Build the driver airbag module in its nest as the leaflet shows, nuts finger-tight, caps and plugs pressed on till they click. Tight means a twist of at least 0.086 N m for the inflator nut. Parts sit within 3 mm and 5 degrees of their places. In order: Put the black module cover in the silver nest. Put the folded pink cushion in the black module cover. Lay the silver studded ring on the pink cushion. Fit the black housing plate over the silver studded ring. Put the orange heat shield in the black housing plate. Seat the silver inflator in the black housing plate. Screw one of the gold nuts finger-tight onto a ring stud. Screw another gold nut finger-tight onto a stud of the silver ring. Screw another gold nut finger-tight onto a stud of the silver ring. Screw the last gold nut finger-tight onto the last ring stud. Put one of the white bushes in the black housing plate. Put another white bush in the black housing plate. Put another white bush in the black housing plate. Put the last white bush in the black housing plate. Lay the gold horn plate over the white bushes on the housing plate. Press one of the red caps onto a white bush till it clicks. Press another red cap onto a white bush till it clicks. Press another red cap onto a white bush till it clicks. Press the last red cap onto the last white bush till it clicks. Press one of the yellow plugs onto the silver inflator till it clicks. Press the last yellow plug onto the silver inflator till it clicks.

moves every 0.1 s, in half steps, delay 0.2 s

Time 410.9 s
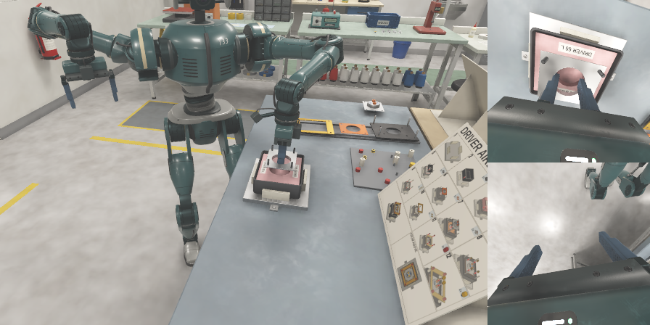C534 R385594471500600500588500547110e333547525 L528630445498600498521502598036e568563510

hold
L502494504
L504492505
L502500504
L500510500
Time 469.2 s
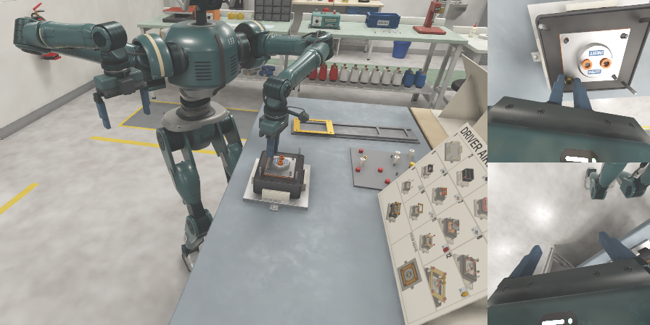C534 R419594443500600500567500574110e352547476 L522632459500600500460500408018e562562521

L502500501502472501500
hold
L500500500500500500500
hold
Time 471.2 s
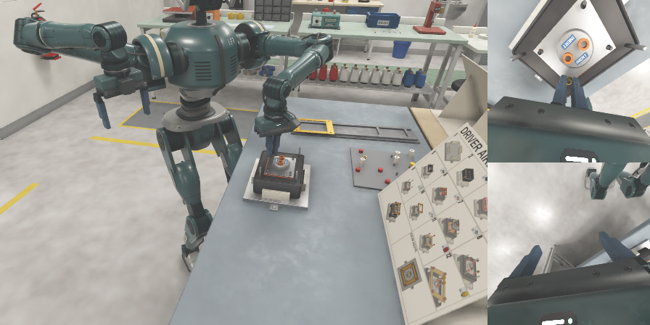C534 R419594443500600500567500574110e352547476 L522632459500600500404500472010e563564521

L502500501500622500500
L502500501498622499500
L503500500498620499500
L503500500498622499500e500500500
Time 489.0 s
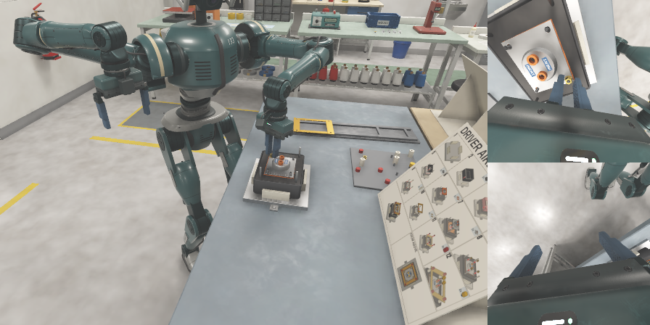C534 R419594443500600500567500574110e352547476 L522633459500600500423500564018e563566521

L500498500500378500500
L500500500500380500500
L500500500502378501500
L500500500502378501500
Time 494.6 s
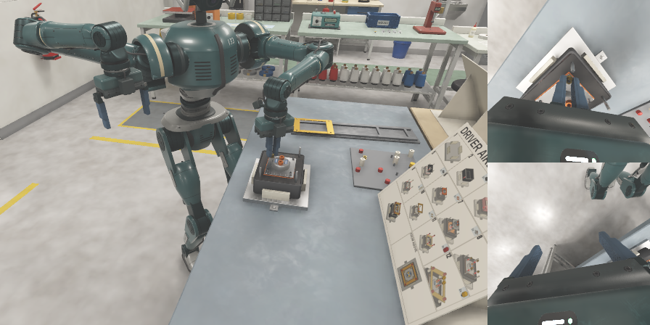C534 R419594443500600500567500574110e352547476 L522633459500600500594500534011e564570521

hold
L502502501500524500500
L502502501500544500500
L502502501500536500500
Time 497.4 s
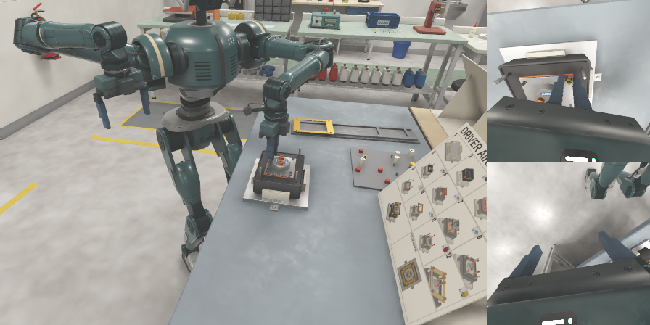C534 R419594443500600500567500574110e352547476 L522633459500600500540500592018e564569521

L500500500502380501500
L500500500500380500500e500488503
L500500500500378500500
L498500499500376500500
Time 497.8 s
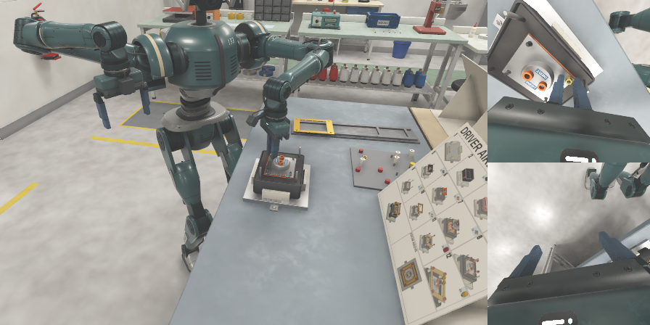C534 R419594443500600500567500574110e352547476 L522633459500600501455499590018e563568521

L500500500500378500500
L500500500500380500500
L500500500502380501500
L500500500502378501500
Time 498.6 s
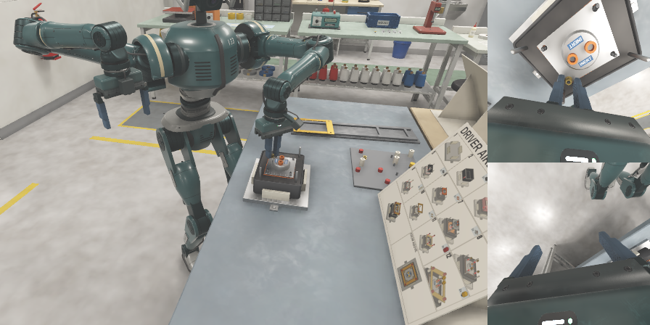C534 R419594443500600500567500574110e352547476 L522633459500600500419500441018e563565521

L500500500502380501500
L500498500500406500500
L500500500500452500500
L500500500500486500500
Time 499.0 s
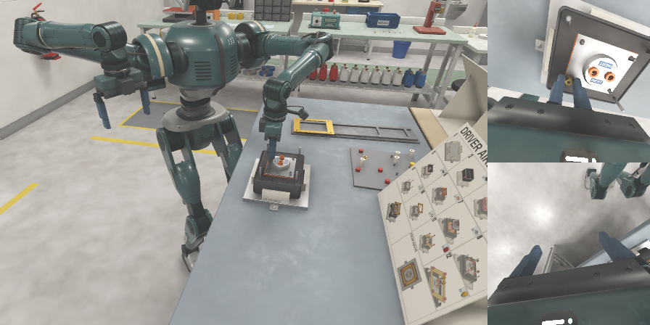C534 R419594443500600500567500574110e352547476 L522633459500600500494500400018e562563521

hold
L500500500
hold
hold
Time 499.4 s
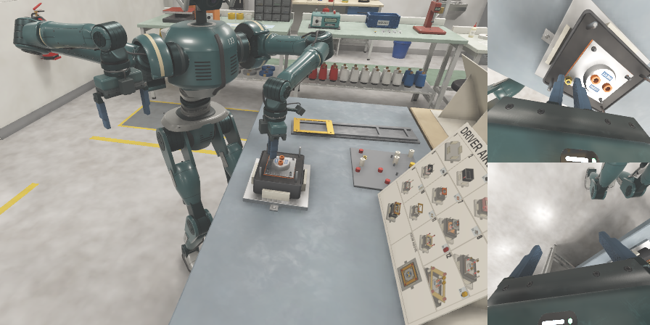C534 R419594443500600500567500574110e352547476 L522633459500600500516500401018e562562521

L500500500500500500482
hold
hold
L500500500
L500500500500526500500
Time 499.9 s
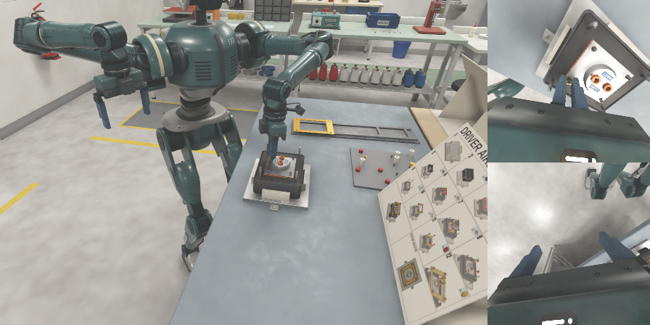C534 R419594443500600500567500574110e352547476 L522633459500600500515500401010e562562521

L500500500500572500500
L500500500500582500500
L500500500500548500500
hold
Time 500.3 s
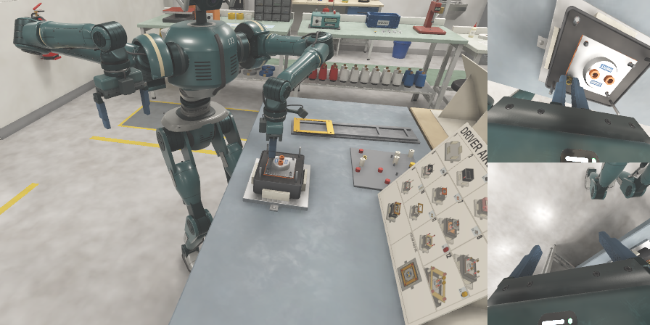C534 R419594443500600500567500574110e352547476 L522633459500600500484500401011e562563521

hold
L500500500498548499500
L500500500498590499500
L500500500500572500500
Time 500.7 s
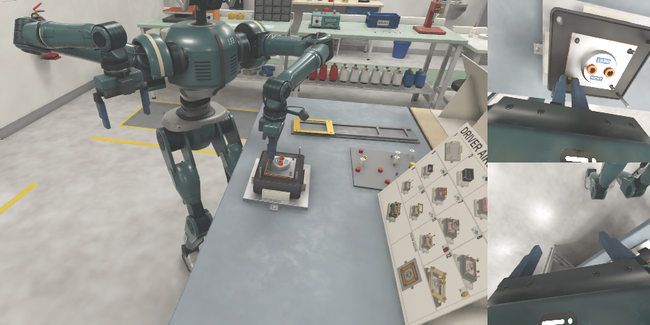C534 R419594443500600500567500574110e352547476 L522633459500600500470500405012e563563521

L500500500500528500500
hold
hold
L500500500500548500500
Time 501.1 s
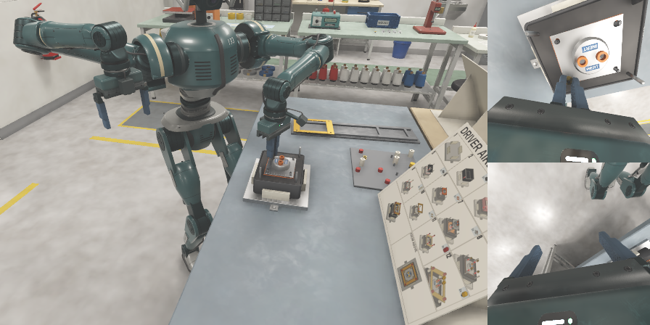C534 R419594443500600500567500574110e352547476 L522633459500600500434500425011e563565521

L500500500500588500500
L500500500500570500500
hold
hold
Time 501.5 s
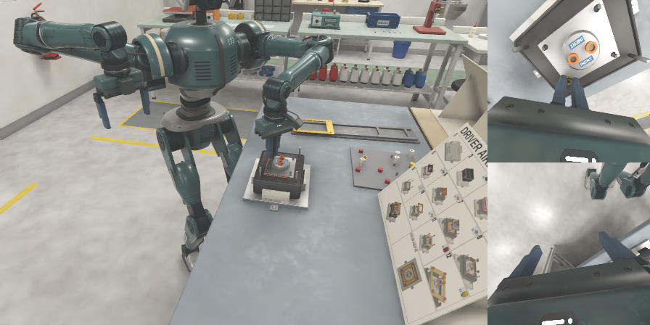C534 R419594443500600500567500574110e352547476 L522633459500600500411500454011e563565521

hold
L500500500500502500510
L500500500500502500507
hold
hold
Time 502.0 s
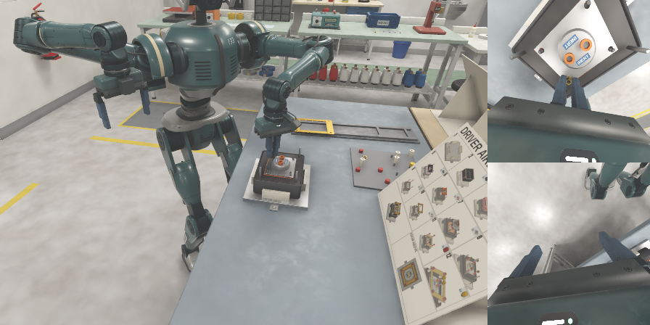C534 R419594443500600500567500574110e352547476 L522633459500600500409500459014e563566521

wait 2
L500482500500500500504
L502460501
L508436503500496500500
L518432505500492500500e507460517
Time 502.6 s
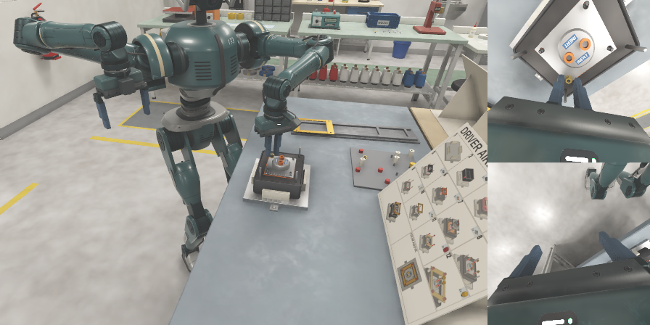C534 R419594443500600500567500574110e352547476 L522631459500600500408500460022e563565521

L542452513500480500500
L571482520500468500500
L600506528500456500500
L617518531500448500500
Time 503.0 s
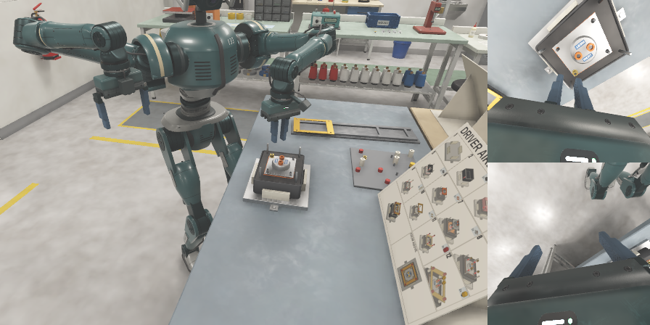C534 R419594443500600500567500574110e352547476 L528619461500600500413500450022e565558524

L625524534500444500500
L627524535500442500500
L627524535502442501500
L627524535502444501500
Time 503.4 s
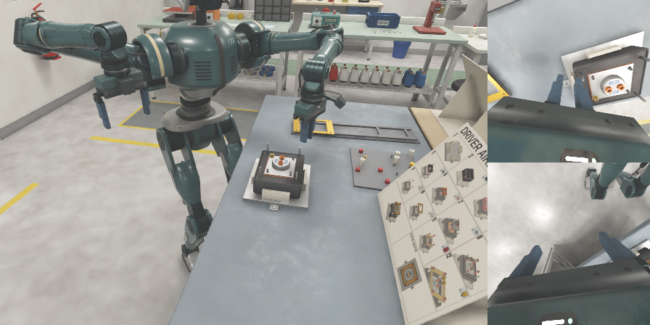C534 R419594443500600500567500574110e352547476 L553623467500600500437500422022e575560537

L627524535500444500500
L627522535500444500500e516506540
L622522534500446500500e511508532
L616522533501448498500
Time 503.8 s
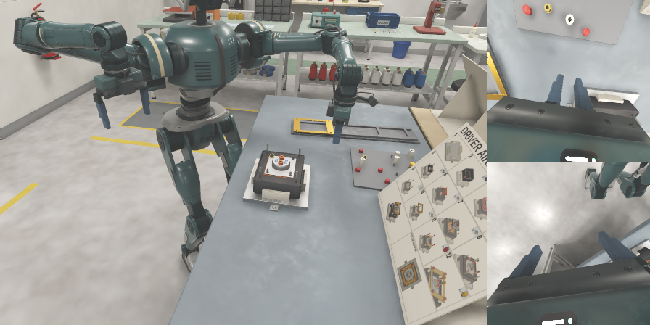C534 R419594443500600500567500574110e352547476 L576627474499600500469500405022e581564548

L598522527501454498500
L578524521500464500500
L550540513500478500500
L527558507501488498500
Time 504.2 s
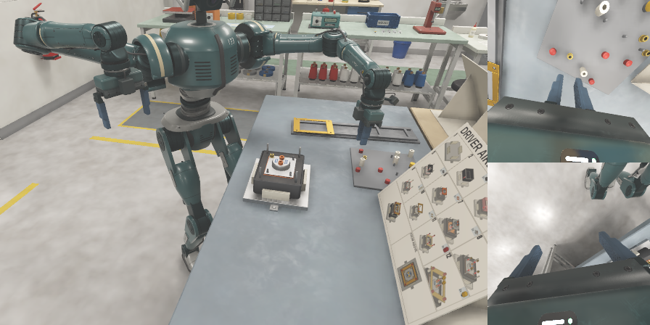C534 R419594443500600500567500574110e352547476 L602632481500600500509500400022e583566553

L509560501
L503550500
L500538500
L500528500
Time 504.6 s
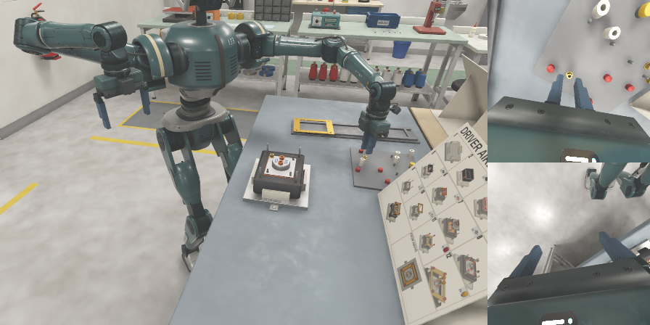C534 R419594443500600500567500574110e352547476 L607643483500600501517501401022e583572552

L500516500
hold
hold
hold
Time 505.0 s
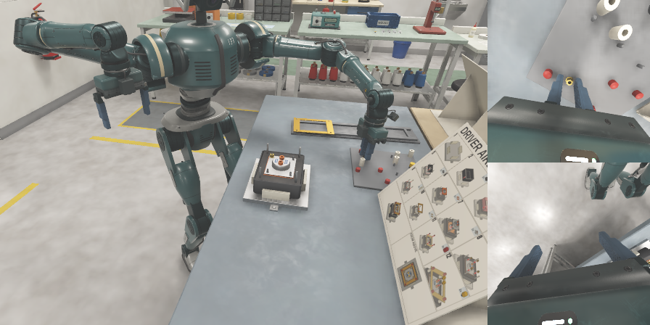C534 R419594443500600500567500574110e352547476 L607648483500600501517500401022e582575551

hold
L500500500500500500478
hold
hold
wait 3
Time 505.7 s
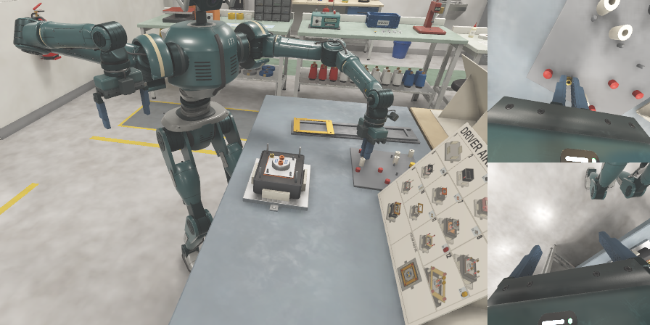C534 R419594443500600500567500574110e352547476 L607648483500600501517500401011e582575551

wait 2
L500482500
L497460500
L486434500499496502500
L470424501500492500500
L443430501500482500500
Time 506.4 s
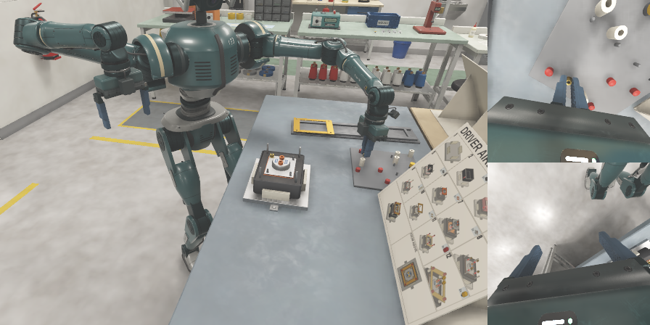C534 R419594443500600500567500574110e352547476 L607645483500600500517500401010e583573552

L416444502500474500500
L394452501502470501500e499460519
L386452503502466501500
L393458503502468501500
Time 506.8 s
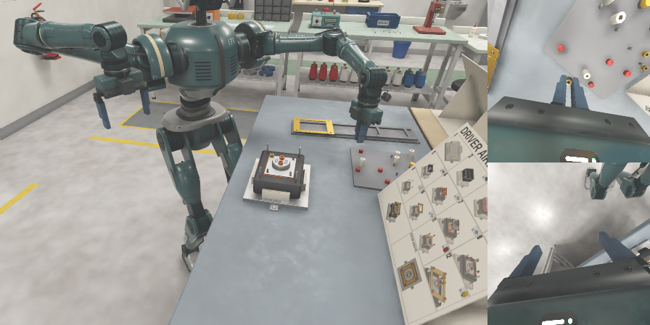C534 R419594443500600500567500574110e352547476 L598632483500600500526500403010e584565557

L408464502500474503500
L436476501500482503500
L461484500500488500500
L481494499500494500500
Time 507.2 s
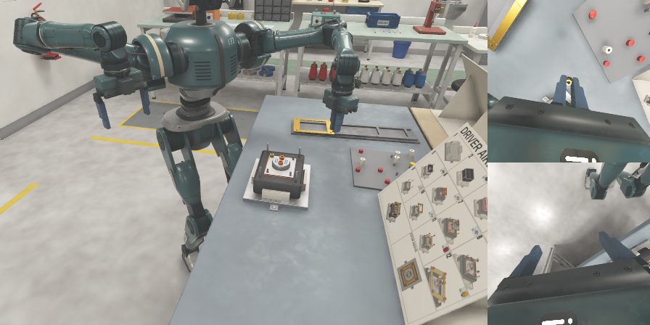C534 R419594443500600500567500574110e352547476 L576623483501600500547500412010e583558558

hold
hold
hold
B501498498
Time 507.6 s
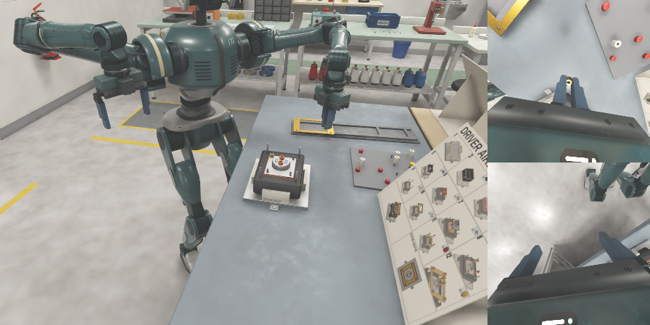C534 R419594443500600500567500574110e352547476 L569620483500600500554500416010e582557557

B504492494
B507483488
B511475482
B513471479
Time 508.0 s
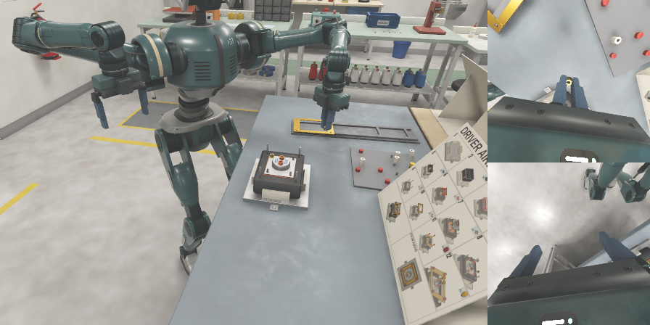C534 R417593442500600499568500574110e351547475 L567620480500600500553500415010e582557555

B513471480
B510475483
B507483488
B504492493
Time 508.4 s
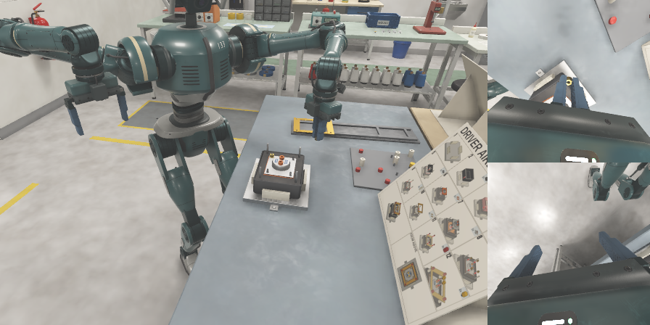C534 R404594433500600500572500570110e341547470 L556620462500600500548500412010e576557537

B508495493
B519490485
B532482476
B537478472
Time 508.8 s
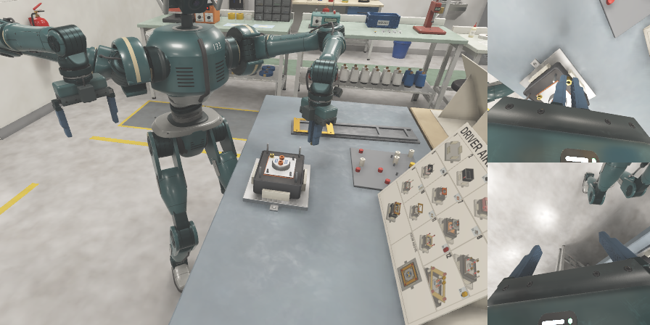C534 R400593430500600499574500568110e336547468 L553620456500600500545500411010e573557529

B532481476
B519488485
hold
hold
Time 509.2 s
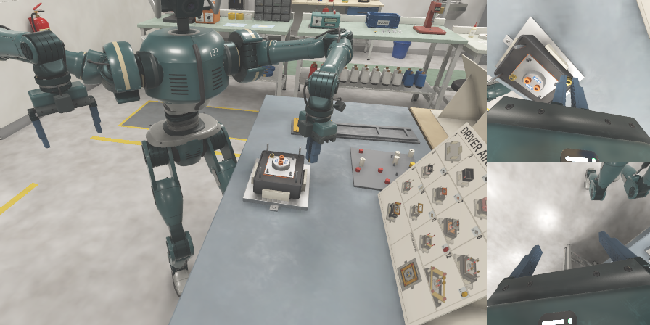C534 R393594416500600500578500562110e333547461 L547620431500600501539501408010e573557504

L500498503
hold
hold
hold
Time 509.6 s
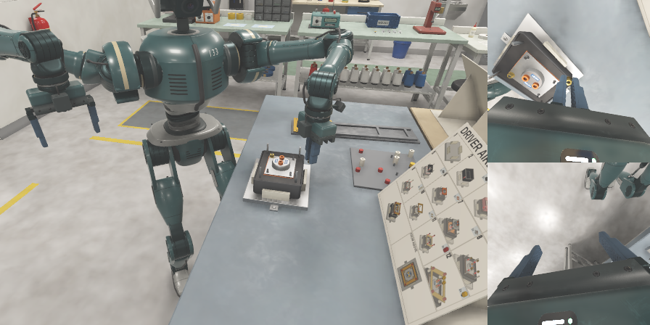C534 R393594417500600500579500562110e332547460 L547620431500600500538500408010e573557502

L499500502
L488498504500496500500
L474498506500492500500
L455498508500486500500
L443504511500484500500
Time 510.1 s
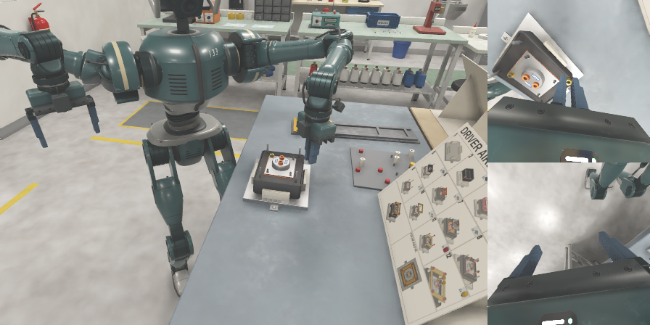C534 R393594417500600500579500562110e332547460 L546620432500600500539500408010e573557502

L452522510500486500500
L468540507500490500500
L486540502
L496528502
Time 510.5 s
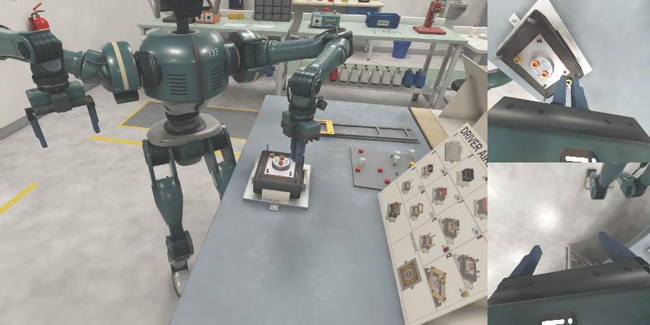C534 R392594417500600500579500562110e332547460 L536621433501600500548500412010e571556499

L500512500
hold
hold
hold
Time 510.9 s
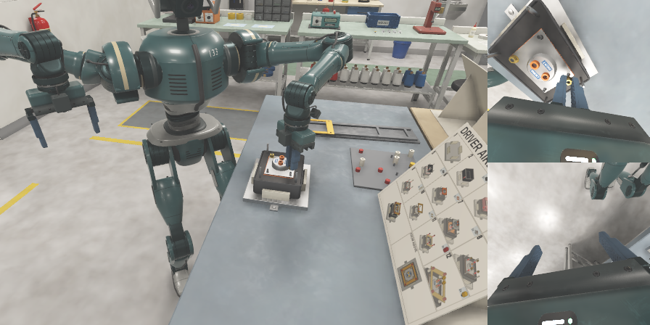C534 R392594417500600500579500562110e332547460 L534627434500600500550500413010e571559498

hold
L500508500
L500514503
L500516503
L502514501
L500514500
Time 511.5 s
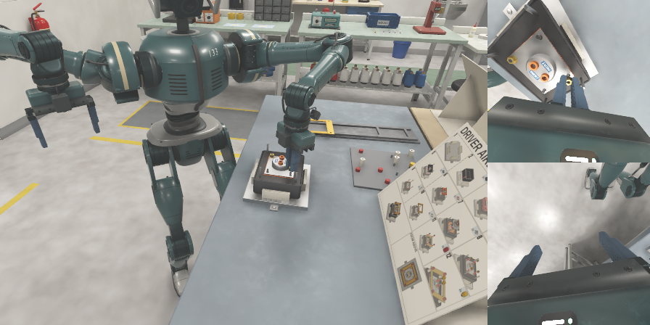C534 R392594417500600500579500562110e332547460 L534629434500600500550500413010e571559498

L500512500
L500510500
L500508500
hold
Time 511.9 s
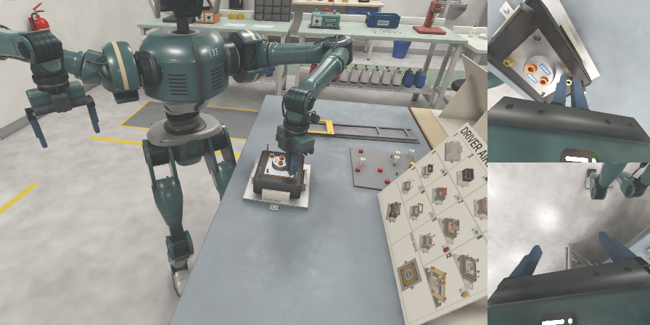C534 R392594417500600500579500562110e332547460 L534631434500600500550500413010e572561498

hold
L500504500500546500500
L501504498500594500500
L501504498500618500500e502506501
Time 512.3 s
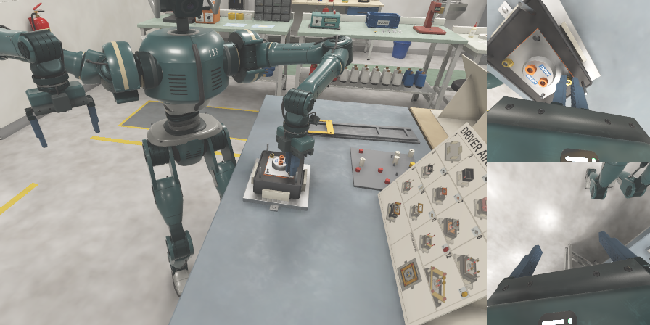C534 R392594417500600500579500562110e332547460 L534632434500600500550500413010e572561498

L501504498498620499500
L501504498498622499500
L500504500498620499500
L500504500500620497500e498500496
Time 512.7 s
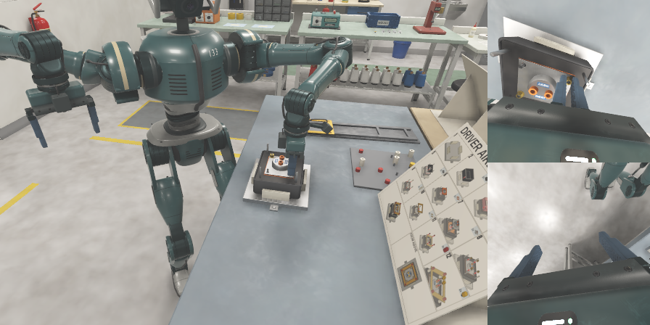C534 R392594417500600500579500562110e332547460 L534632434500600500478500402010e572562498

L500504500500622497500
L500504500501622498500
L500504500500620500500
L500504500500622500500
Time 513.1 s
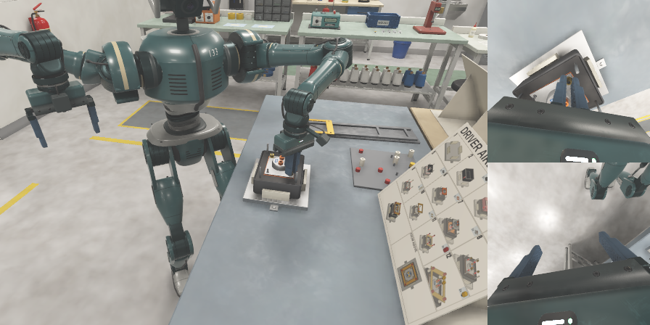C534 R392594417500600500579500562110e332547460 L534632434500600500412500453010e572563498

L500504500500622500500
L500504500501620498500e500500500
L500504500500622497500
L500504500498622499500
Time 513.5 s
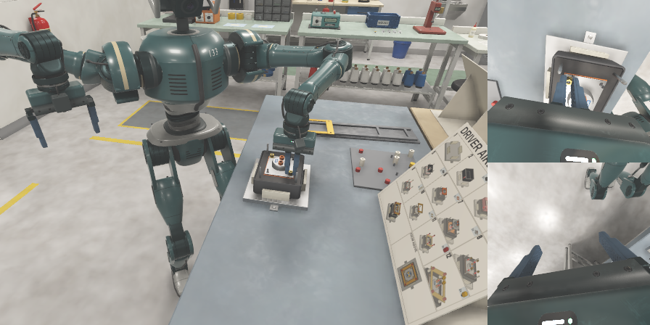C534 R392594417500600500579500562110e332547460 L534632434500600500407500536010e572565498

L500504500500622500500
L500504500500622500500
L500504500501620498500e502504501
L500504500501622498500
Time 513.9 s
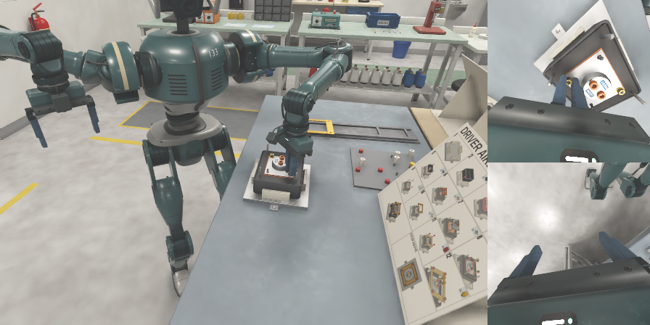C534 R392594417500600500579500562110e332547460 L534632434500600500467500594010e572566498

L500504500500622500500
L501504498500620500500e500502500
L503504500498622499500
L503504500498620499500
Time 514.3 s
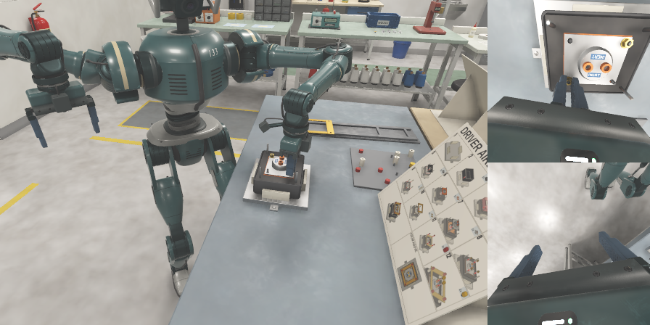C534 R392594417500600500579500562110e332547460 L534632434500600500550500587010e573567498

L501504498498620499500
L501504498501622498500
L501504498501614498500e500496500
L501504498498572499500
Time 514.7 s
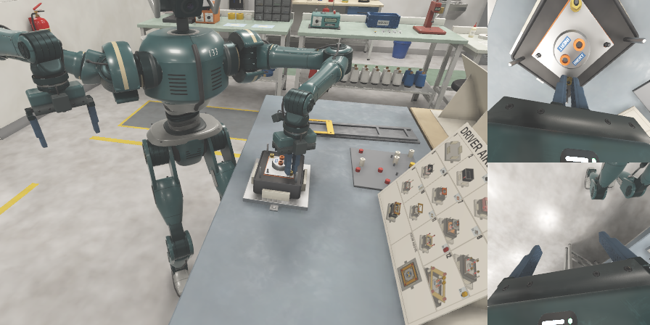C534 R392594417500600500579500562110e332547460 L534632434500600500598500519010e573567498

L501504498498530499500
hold
hold
L501504498500500500510
